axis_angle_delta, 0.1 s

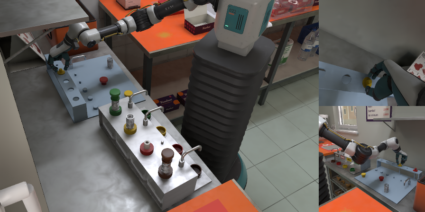R 446 -665 926, 0 0 -100, 68 -73 0, 27, tips 15 26 124, 24 68 126, 6 68 125, -10 40 66, -22 39 60. Base. Camera 1294 336 1834, -66 -35 -67, -53 85 7

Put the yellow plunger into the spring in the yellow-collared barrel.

position: 0.1 0.0 -0.8; rotation: -0.63 -0.78 0.00 0.1; gripper: 1.7; thumb: 0.0 0.4 0.0; index: 0.0 -0.7 -0.1; middle: 0.0 -0.4 0.0; ring: 0.0 0.0 0.0; little: 0.1 0.0 0.0
base: 0.0 0.0 0.0
